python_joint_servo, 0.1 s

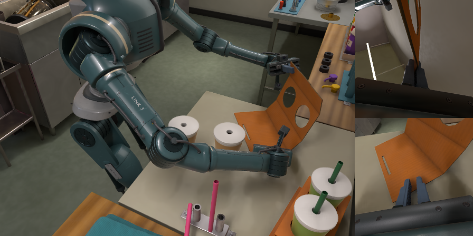R joints 54 27 -69 55 -58 62 -91, 544 -76 798, -3 83 -56, 100 4 0, 13. L joints 37 27 -31 54 -23 71 62, 587 157 977, 28 -87 40, 91 37 17, 2. Torso joints 389. Base. Camera 446 -858 1531, -21 75 -63, 96 26 0
right.servo_j([0.948, 0.478, -1.212, 0.956, -1.016, 1.081, -1.582])
right.gripper.move(0.013)
left.servo_j([0.652, 0.467, -0.540, 0.951, -0.407, 1.242, 1.073])
left.gripper.move(0.002)
torso.move(0.389)
base.move(0.000, 0.000, 0.000)

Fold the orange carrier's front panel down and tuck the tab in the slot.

right.servo_j([0.947, 0.473, -1.220, 0.949, -1.026, 1.077, -1.578])
left.servo_j([0.635, 0.475, -0.529, 0.998, -0.471, 1.305, 0.865])
left.gripper.move(0.004)
